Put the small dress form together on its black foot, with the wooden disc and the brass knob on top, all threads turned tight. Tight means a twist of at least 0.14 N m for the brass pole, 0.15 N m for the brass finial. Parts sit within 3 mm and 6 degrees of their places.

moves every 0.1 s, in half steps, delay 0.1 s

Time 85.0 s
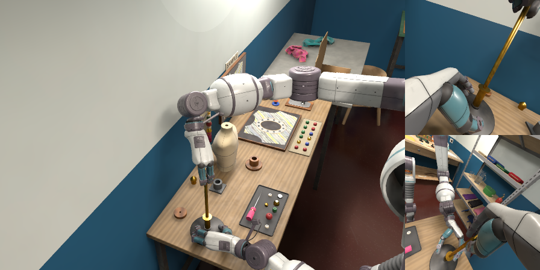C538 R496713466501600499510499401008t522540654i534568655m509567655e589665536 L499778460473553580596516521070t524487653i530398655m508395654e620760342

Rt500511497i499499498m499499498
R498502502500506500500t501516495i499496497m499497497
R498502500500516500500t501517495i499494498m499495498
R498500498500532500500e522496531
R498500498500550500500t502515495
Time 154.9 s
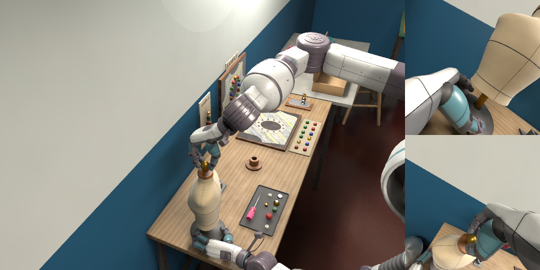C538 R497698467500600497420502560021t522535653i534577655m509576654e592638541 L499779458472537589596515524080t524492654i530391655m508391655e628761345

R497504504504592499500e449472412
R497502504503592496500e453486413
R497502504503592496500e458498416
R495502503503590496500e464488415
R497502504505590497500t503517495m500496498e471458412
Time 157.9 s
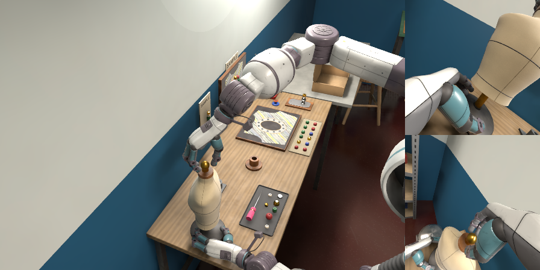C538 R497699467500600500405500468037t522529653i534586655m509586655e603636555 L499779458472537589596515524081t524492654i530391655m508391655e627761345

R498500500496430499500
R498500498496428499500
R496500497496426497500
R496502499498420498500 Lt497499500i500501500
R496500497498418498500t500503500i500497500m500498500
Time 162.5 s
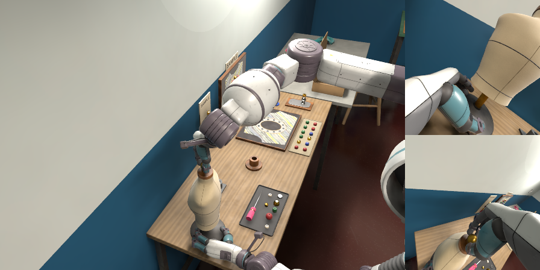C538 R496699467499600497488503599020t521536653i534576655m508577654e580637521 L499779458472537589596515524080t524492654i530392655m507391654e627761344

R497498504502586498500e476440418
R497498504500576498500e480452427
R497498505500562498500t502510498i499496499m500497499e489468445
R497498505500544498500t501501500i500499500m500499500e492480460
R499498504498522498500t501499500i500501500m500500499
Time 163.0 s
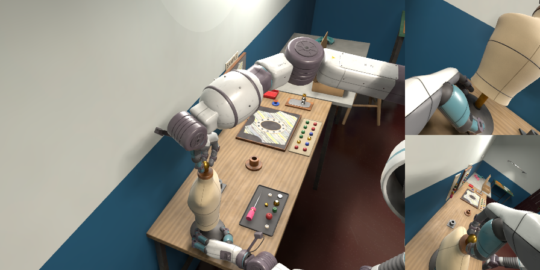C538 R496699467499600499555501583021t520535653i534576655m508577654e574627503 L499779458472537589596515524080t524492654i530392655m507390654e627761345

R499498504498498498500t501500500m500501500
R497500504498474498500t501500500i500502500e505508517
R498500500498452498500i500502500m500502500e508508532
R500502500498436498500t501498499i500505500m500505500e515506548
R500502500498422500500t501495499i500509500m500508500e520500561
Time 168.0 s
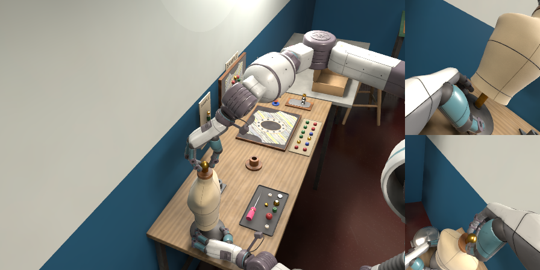C538 R496699467501600497400501501020t522536652i535577654m508577654e602641554 L499779458472537589596515524080t524491654i530392655m507390655e628761345

R497502504504592501500
R497500504502590500500e447484432
R497500504502590498500
R497500504504590499500e445492419
R497500504504590499500t501515496i498492498m500495498e448472414
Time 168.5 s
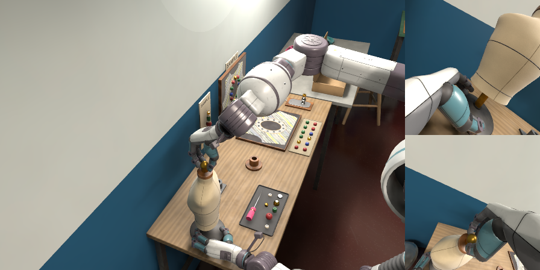C538 R496699467500600497433502574021t522535653i534577654m508576654e590638539 L499779458472537589596515524080t524491654i530392655m507390655e628761345

R497498504502590498500e453474413
R497498504502592498500
R499498504500590498500e462502419
R499500504501590496500e468464416
R497498504502588498500e476440416
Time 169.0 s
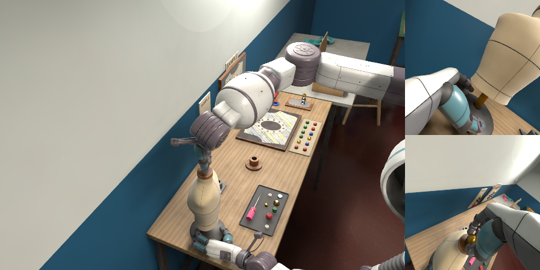C538 R496699467500600498509502600021t522535653i534576654m508576654e578637518 L499779458472537589596515524080t524491654i530392655m507390655e628761345

R498498502502578498500e481450425
R497498504500564498500t502510498i499496499m500497499e489464443
R499498506498546498500t501502500i500499500m500499500e492478462
R499498506498526500500t501500500i500501500m500500499 Lm498502500
R499500504498502500500t501500500m500501500
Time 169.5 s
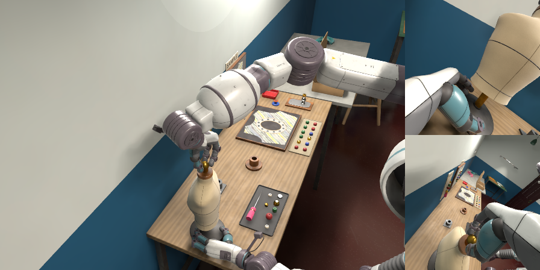C538 R496699467500600499562501578023t520533653i534576655m508576654e574626502 L499779458472537589596515524080t524491654i530392655m508390655e628761345

R498500502498478500500t501501499i500502500e503504515
R498500502498456500500t501501499i500502500m500502500e508506530
R498502502498438500500t501499499i500504500m500504500e513504546
R500504500498422500500t500496500i500509500m500509500e519502559
R500506498498412500500t500496500e524502570
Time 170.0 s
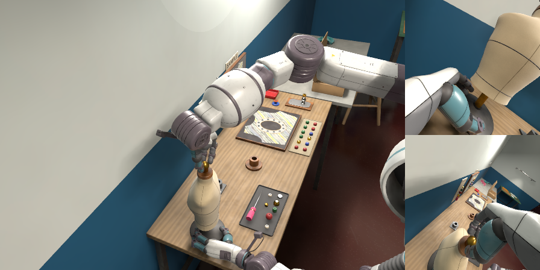C538 R496699468501600499533501594030t522529653i534580654m508579654e575626506 L499779458472537589596515524080t524491654i530392655m507390654e628761345

R500502498498408502500e531506580
R500502500498408500500t500499500e536512585
R498502500498408500500t500502500e541522588
R498502500498408500500
R498502498496408501500t500503500
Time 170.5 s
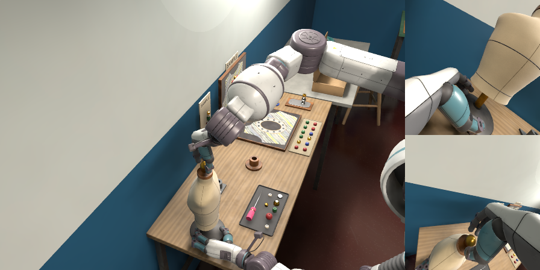C538 R496699468501600500454501589039t522527653i534586654m508586654e583629526 L499779458472537589596515524080t524491654i530392655m507390654e628761345

R500504498496408501500e554502585
R500504500496406499500
R500502500496406499500e556512577
R500502500496406499500
R500502500496410501500e547524559
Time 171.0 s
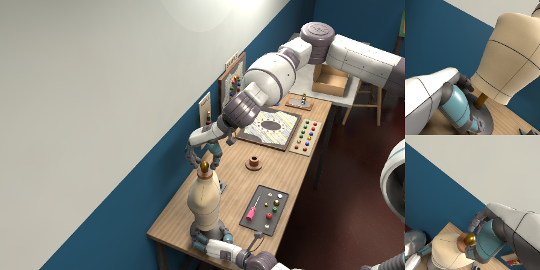C538 R496699468501600500404501527036t522529653i534586654m508586654e596631546 L499779458472537589596515524080t524491654i530392655m507390655e628761345

R498502498496414501500
R498500498496420501500
R498500498496424501500
R498500498496426499500
R496500499496428499500e498546500
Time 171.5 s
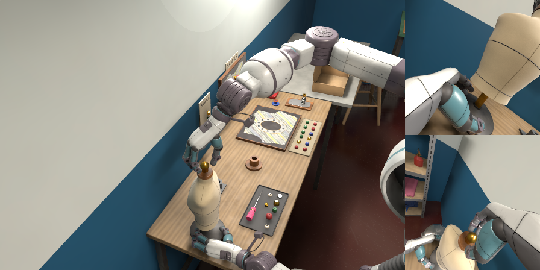C538 R497699468500600500410500456036t522529653i534586654m508586654e604638556 L499779458472537589596515524080t524491654i530392655m507390655e627761345

R496500497496426499500
R496498497496426499500e480570480
R496502497496422499500
R496500499496416499500t500499500m501501500
R496496497498418500500t500502500i500496500m501497500e453526441
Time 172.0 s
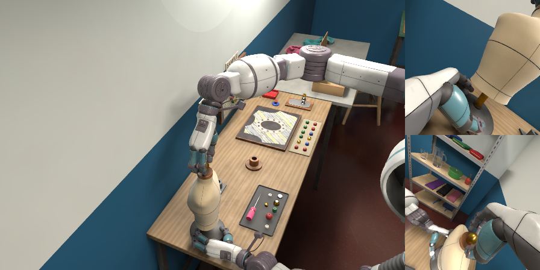C538 R497699468501600499458499409036t522529653i534586654m508586654e600653552 L499779458472537589596515524080t524491654i530392655m508390655e628761345

R497498495498428500500t500503500i500495500
R497500495498442500500i500495500m500496500
R496500499498458500500t500503500i500495500m500496500
R496500499500476500500t499503500i500495500m500496500
Ri500495500m500500501
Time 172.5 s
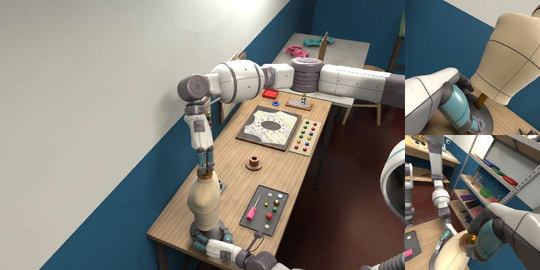C538 R496699468500600498509498400027t522533653i534580655m509582654e590658539 L499779458472537589596515524080t524491654i530392655m507390654e628761345

R498500500500498500500t500503500i499500500m500502500e498490500
Rt500499500i499499500m499500500
Rt501504499i499497499m500496499
Rt501506499i500495499m500495499
hold
Rt500507499i499495499
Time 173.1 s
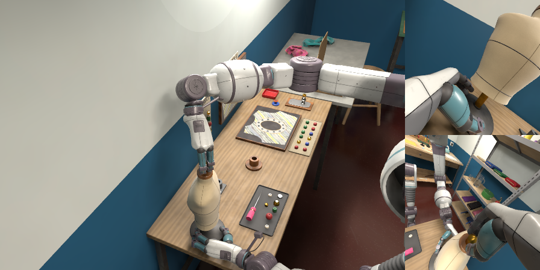C538 R496699467500600498511498401023t522535653i534578655m509580654e589656538 L499779458472537589596515524080t524491654i530392655m507390655e628761345

R498502502t500508498i499495498m499496499
Rt501509498i499494498
Rt501510498i499493498m500494498
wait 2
R498504502500510500500
R498506502500524500500
R498506502500542500500t501511497i499493498
R498506502500558500500t501512497i499492498m499494498
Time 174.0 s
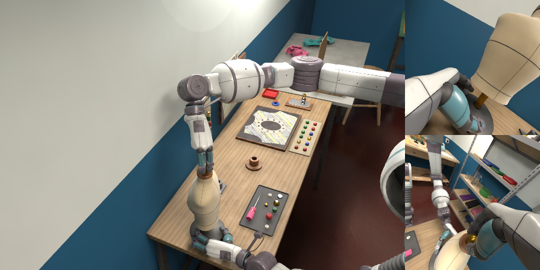C538 R496699468500600498503498400021t522536653i534577655m509579654e590657540 L499779458472537589596515524080t524491654i530392655m507390655e627761345

R498506502500574500500t501514497i498491498m499493498e547482561
R498506502500584500500t501515496e551450561
R497508504500582500500i498491497
R497508504500576502500e535438538
R497508504500572502500e525436526
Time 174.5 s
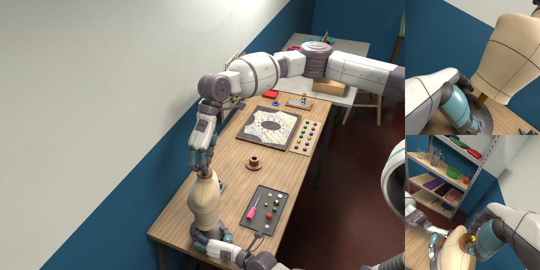C538 R496699467501600499443500418021t522537653i534577655m509579654e601648553 L499779458472537589596515524080t524491654i530392655m507389655e627761345

R497508505500570502500e516452513
R497508505500568500500e507498506
R497508504500570500500e496530497
R495508505502576500500e486518489
R497508505502582500500e477492475
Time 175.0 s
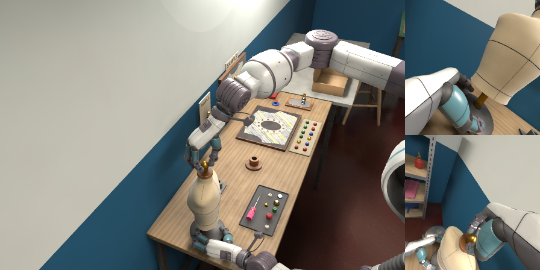C538 R496699467501600498405500468020t522537653i534577655m509579654e604642556 L499779458472536589596515524079t524491654i530392655m507389655e628761345

R497506505502588500500e467480463
R495506505504590501500
R497506504504592499500e447484438
R497504504504592499500
R497504504504592499500e444494423
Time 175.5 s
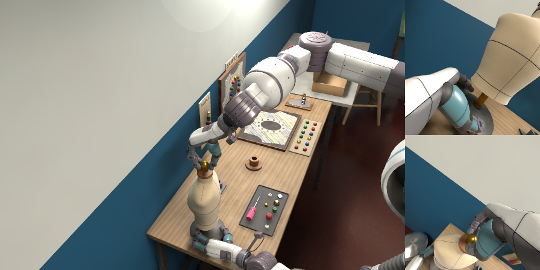C538 R496699467500600497410502543021t522536653i534576654m509578654e595639545 L499779458472536589596515524080t524491654i530392655m508389655e628761345

R497504504504592499500e447492418
R497504504504592499500e451472412
R499502504502592498500e454482415
R499502504502590498500
R499502504503590496500e463498419
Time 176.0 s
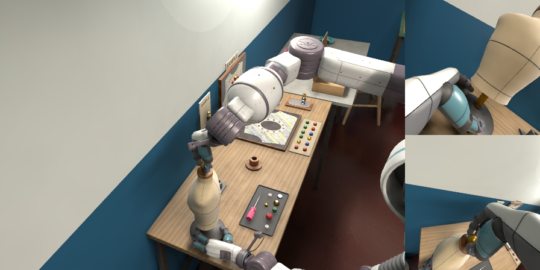C538 R496699467499600497471503596021t522536653i534576654m508578654e582636525 L499779458472536589596515524080t524491654i530392655m508390655e627761345

R499502504503590496500e467458412
R500502502502586498500e476442418
R500502502502576498500e482454429
R500500502502560498500t501509498i499496499m500497499e487470442
R500500502500544498500t500501500i500499500m500499500e492482460
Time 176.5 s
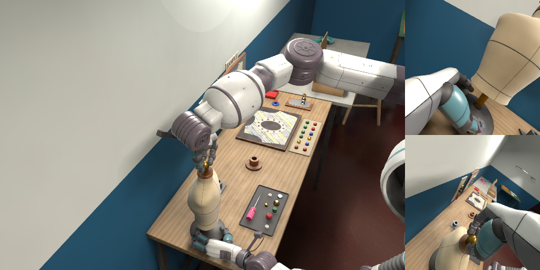C538 R496699467500600498541502591021t521536653i534576654m508578654e575628506 L499779458472536589596515524080t524492654i530392655m508390655e627761345

Rt500499500i500501500m500501500
R500502502500496498500
R498502502500472500500t501500500i500501500m500501500e502510519
R498502500500454500500t501500500i500502500m500502500e509510537
R500504500500436500500t500497500i500505500m500505500e512508549
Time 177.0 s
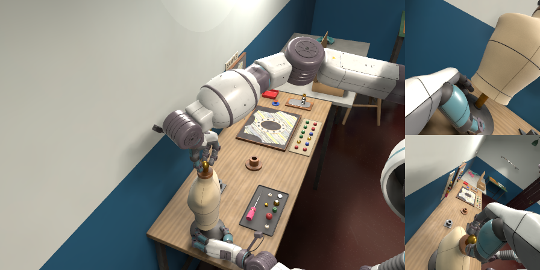C538 R496699468500600499556501583025t521533653i534577654m508579654e574627502 L499779458472536589596515524080t524492654i530392655m508390655e628761345

R500502500500422500500t500494500i500509500m500507500e521498559
R500502502498414500500t500494500e526502573
R498500502498410500500t500498500e533506580
R500504500498410502500t500501500e536518585
R498500500498410502500t500502500e542518586
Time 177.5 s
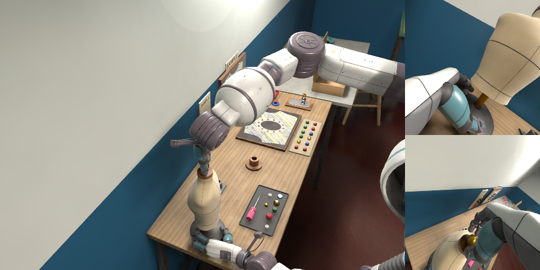C538 R496700468501600499490502599039t521527653i534586654m509586655e579628518 L499779458472536589596515524080t524491654i530392655m508390655e627761345

R500504502498410502500
R500502502498408502500
R500502500498408502500e553500580
R500504500498410500500
R498502500496410499500e553514572
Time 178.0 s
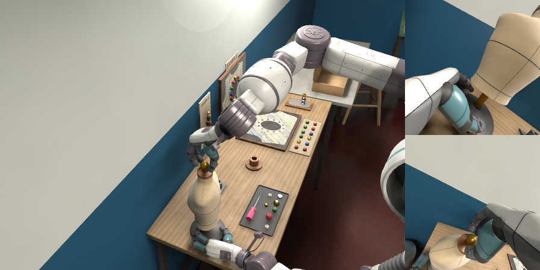C538 R496699468501600499420501560037t522529653i534586655m509587655e591630539 L499779458472537589596515524080t524491654i530392655m507390655e627761345

R498502502496408499500
R498502502496412501500e546526556
R498502502496418501500
R498502500496422499500
R498502500496426499500
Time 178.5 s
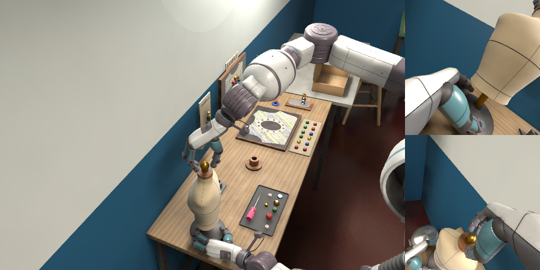C538 R496699468500600500401500484037t522529653i534586655m509587655e602635554 L499779458472537589596515524080t524491654i530392655m507390655e627761345

R498502500496430499500
R498500502496430499500e496546499
R496502499496430497500e486560487
R496500497496430497500
R496502497496424497500
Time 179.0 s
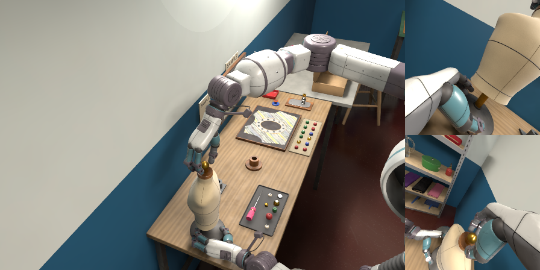C538 R496699468500600500431500428037t522529653i534586655m509587655e603646555 L499779458472537589596515524080t524491654i530392655m507390655e627761345

R496500497498418500500t500501500m501499500
R496500497498420500500t500505500i500496500m501496500
R498500498498430498500t500505500i500495500m500495500
R498500500500446498500t500505500i500495500m500495500e460500447
R498500500500462498500t500504500i500495500m500495500
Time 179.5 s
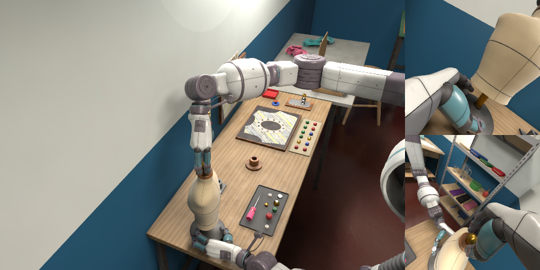C538 R496699468499600498492498400030t522533653i534583655m509583655e593658543 L499779458472537589596515524080t524491654i530392655m507390655e628761345

R498500500500478498500t500504500i500495500m500495500
Rt500501500i499500500m500495500
R498502500500498498500t500504499i499498499m500499499
Rt500511497i499496499m500497498
Rt501513496i499494498m499496497
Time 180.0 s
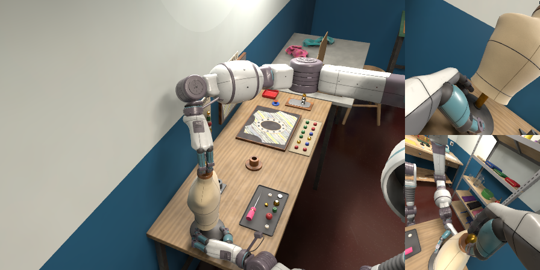C538 R496699468500600498511498401024t522535654i534580655m509578655e589657537 L499779458472537589596515524080t524491654i530392655m507390655e628761345

R500500500500508500500t500511497
R500500500500520500500t500511497i499494498m500495498
R500500502500536500500t501512497m500495499e523494535
R498502500500552500500
R500502502500568500500t502514497i499493499m500494499
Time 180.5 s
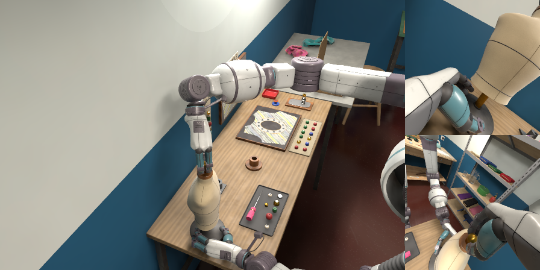C538 R496699468500600498497498400021t521537653i534579654m509578654e591657541 L499779458472537589596515524080t524491654i530392655m507390655e628761345

R500502502500582500500t502515496m500493498e548462563
R500504502500584500500t502516496i499492498e546436556
R500504502500578500500
R498504502500572502500
R498504502500568502500
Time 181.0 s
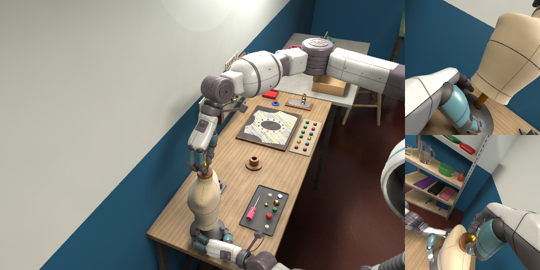C538 R496699468501600499435500424021t522537653i534578655m509578654e602646554 L499779458472537589596515524080t524491654i530392655m507390655e627761345

R500504502502568500500e509478508
R498504502502570500500e496520499
R496504501502574500500
R498504502502578500500
R498502502502584500500
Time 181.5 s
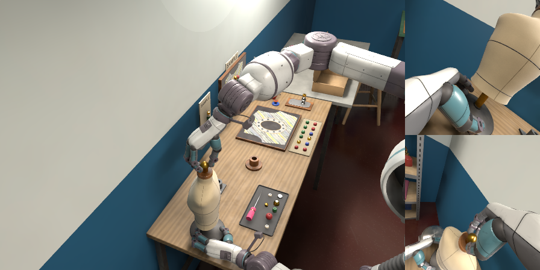C538 R496699468501600498403500478021t522537653i534578654m509578654e603642555 L499779458472537589596515524080t524491654i530392655m508389655e628761345

R496502501502590500500
R496502501502592498500
R495502503502592498500e445484430
R495500503504590499500
R498500502504590499500e445494417
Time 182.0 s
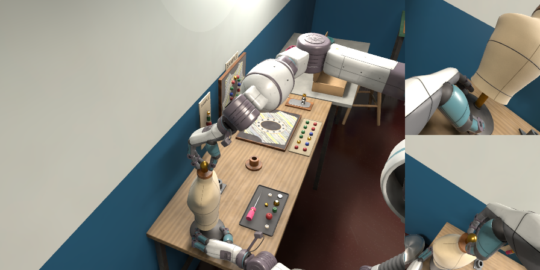C538 R496699467500600497416502554021t522536653i534578654m509577654e593639543 L499779458472537589596515524080t524491654i530392655m507390655e627761345

R498500502502592498500e449476412
R497500504502592498500e453474413
R498500502503592496500
R498498502503590496500e458506416
R495498503503590496500e467468414
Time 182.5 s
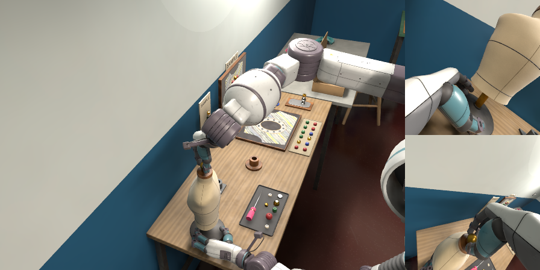C538 R496700467499600497483502598021t522536653i534578654m509577654e580637523 L499779458472536589596515524080t524491654i530392655m508390655e627761345

R497498504502588498500e474442415
R497498504502580498500e481448425
R497498504500566498500t501512497i499496499m500496498e486464438
R497498504498550498500t501503499i500499499m500499499e491478455
R497498505498530498500t501500500i500501500m500501500
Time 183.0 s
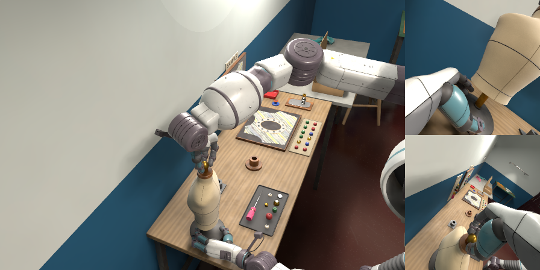C538 R496700467500600499553501585021t521536653i534577654m509577654e574628504 L499779458472536589596515524080t524491654i530392655m508390655e628761345

R499498504498504498500t501500500
R500500502498480498500t501500500i500502500m500501500e503502513
R500500500500458500500i500502500m500501500e506506530
R500502500500442500500t501499499i500504500m500504500e512502543
R500502500498426500500t501495499i500507500m500508500e519502559
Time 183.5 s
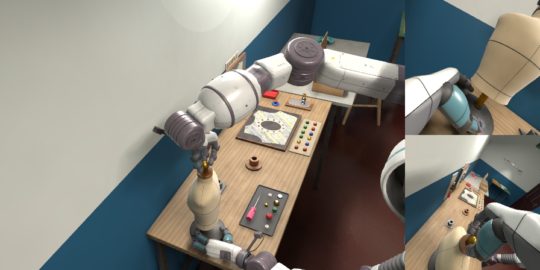C538 R496699468500600499551501586026t521532654i534579654m509579654e574627504 L499779458472536589596515524080t524491654i530392655m508390655e627761345

R500502500498414500500e525498568
R500500500498408500500e531506578
R500500500498408500500t500500501e534522584
R500502500498410500500e539524588
R500506500498410500500
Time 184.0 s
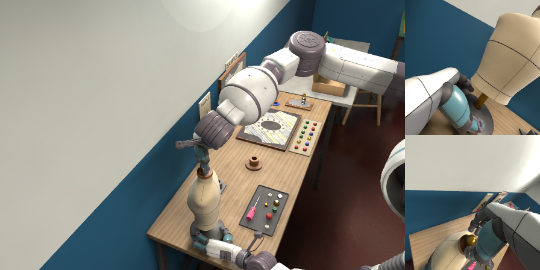C538 R496699468501600499478501598038t521528653i534586654m509587654e581629521 L499779458472537589596515524080t524491654i530392655m507390655e627761345

R500500500498408502500t500501500
R500502500498408500500e553498582
R500502502498408500500
R500502502496408499500e556512577
R500502500496408499500
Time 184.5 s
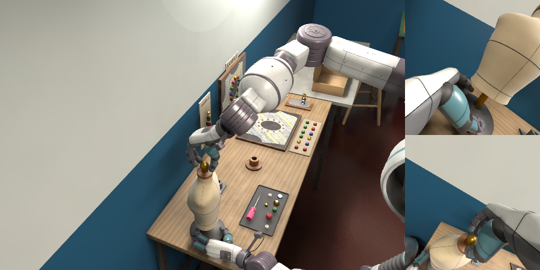C538 R496699468501600500414501551037t522529654i534586654m509587654e593630542 L499779458472537589596515524080t524491654i530392655m507390655e627761345

R498502500496410499500e547522559
R498504500496414499500
R498500500496420501500
R498500500496424501500e520532522
R498500500496428499500
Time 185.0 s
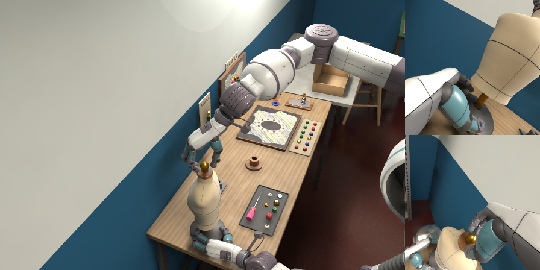C538 R496699468500600500403500475037t522529654i534586654m509587654e603636554 L499779458472537589596515524080t524491654i530392655m507390655e627761345

R496498501496430499500
R498504500496430497500
R496500497496428499500e479572481
R496498497496424499500
R496502499498420498500
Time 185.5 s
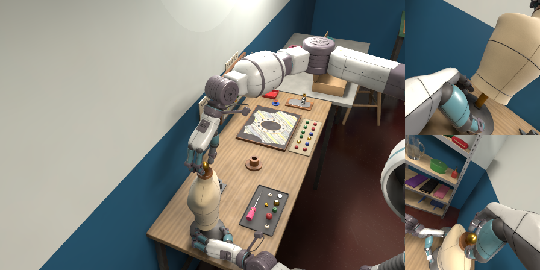C538 R496699468500600499438499422037t522529654i534586654m509587654e602649554 L499779458472537589596515524080t524491654i530392655m507390655e628761345

R496498499498420498500t500504500i500499501m500497500
R498498498498426500500t500506500i500497501m500495500e451514439
R498500498498438500500t500506500i500496500m500495500
R498498498500454498500t500505500i500494500m500495500
R498502498500472498500t500505500i500494500m500495500
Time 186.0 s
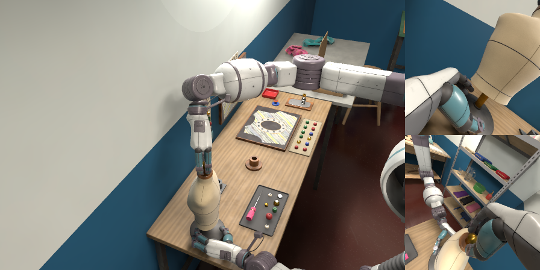C538 R496699468499600498499498400029t522534654i534584655m509582654e592657541 L499779458472537589596515524080t524491654i530392655m507390654e628761345

Rt499500500i500495500m500495500
Rm500501500
Rt500508498i499497499m500498499
Rt501515496i499495498m500495498
R498500502500504500500t501517495i499494498m500493497
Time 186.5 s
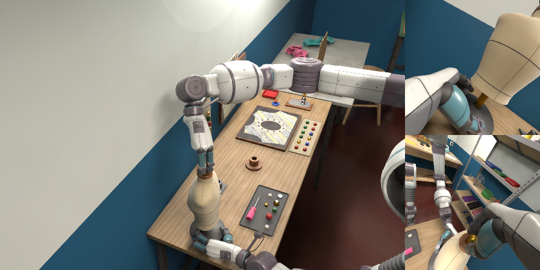C538 R496699468500600498511498401023t522536654i534578655m509579655e589657537 L499779458472537589596515524080t524491654i530392655m507390655e628761345

R498502500500514500500t501513497m500495498
R500502500500532500500
R500502500500550498500e531492547
R500502502500564500500t501513496m499494498
R498504500500576500500t501515496e547468561
